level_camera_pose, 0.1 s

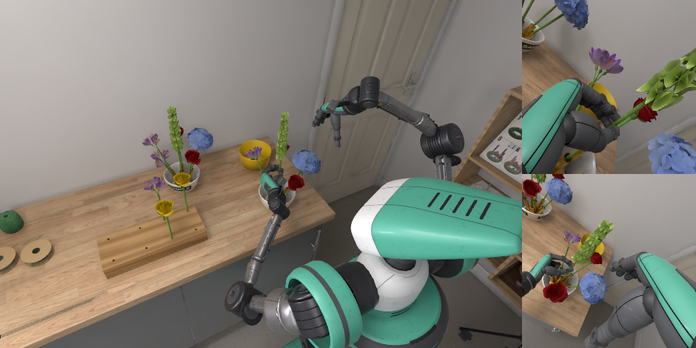R 240 604 834, 0 100 0, -47 0 88, 96, tips 15 -12 123, 21 106 124, 4 106 125, -13 107 122, -28 104 102. L 116 883 956, 49 13 86, 87 -2 -50, 1, tips 15 -38 124, 24 -54 125, 7 -54 126, -10 -43 56, -22 -42 51. Base. Camera 1091, 3 69 72, 100 -5 0
R560651459500600500453500588096t500500500i500500500m500500500r500500500l500500500 L529721489549513586587498450001t500500500i500500500m500500500r500500500l500500500 B500500500

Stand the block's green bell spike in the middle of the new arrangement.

L529723489549513586587498450000t501490497i499504499m499505498
